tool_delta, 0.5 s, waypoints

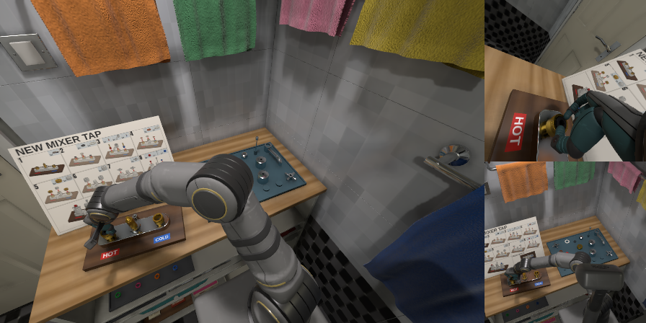R -415 562 279, 0 100 0, -94 0 33, 8, tips 15 24 91, 15 52 91, 6 38 54. Base. Camera 624, 0 69 72, 100 0 0

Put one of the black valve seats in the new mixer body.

R500500487500500501503t500497500i500503500m500500500 B500500500
